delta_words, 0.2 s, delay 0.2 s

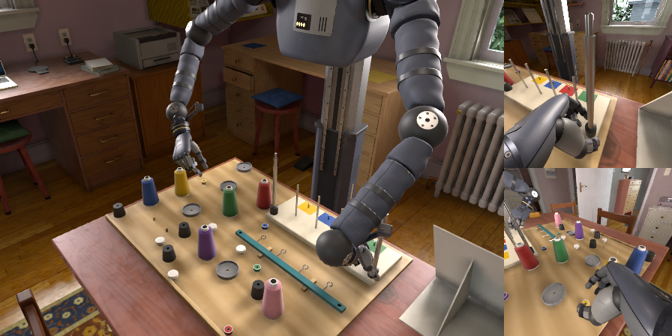R -173 678 1106, 57 81 -17, -29 0 -96, 19, tips 15 24 124, 15 70 125, 7 44 74, -10 40 67, -21 39 60. L 288 689 668, 56 83 -4, -6 0 -100, 23, tips 15 -21 125, 15 -73 125, 7 -44 74, -10 -40 66, -21 -39 60. Base. Camera 746, 0 52 85, 100 1 0

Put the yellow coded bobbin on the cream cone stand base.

R down 14 cw 1 close 1t500499500i501500500m499500500r500500500l500500500 L right 0 close 1t500500500i500500500m500500500l500500500 B500500500
